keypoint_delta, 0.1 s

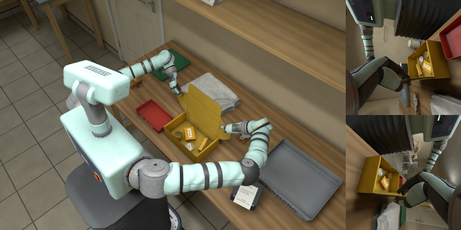R 214 1061 737, -12 82 57, -99 -14 0, 12, tips 13 24 105, 18 45 106, 4 52 106. L -5 1063 986, 54 82 -19, 13 15 98, 4, tips 13 -30 103, 17 -41 104, 3 -52 106. Base. Camera 1269, -3 78 62, 100 4 0

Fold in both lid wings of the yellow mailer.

R500500500490499500510501500t501509498i500496498m500496499 L500500500500499496501500504t502485494i499507496m500509497 B500500500
